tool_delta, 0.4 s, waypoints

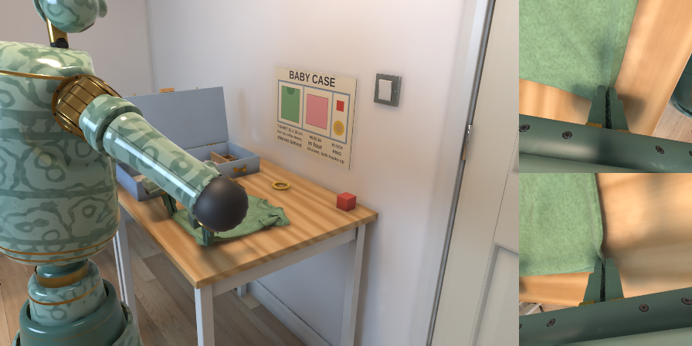R -137 563 972, -5 95 31, 57 28 -77, 3. L -268 564 1157, 20 98 1, -81 17 -56, 3. Base. Camera 592, 0 36 93, 100 0 0

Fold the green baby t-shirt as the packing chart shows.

R500500500502500500515 L500500500500500500515 B500500500
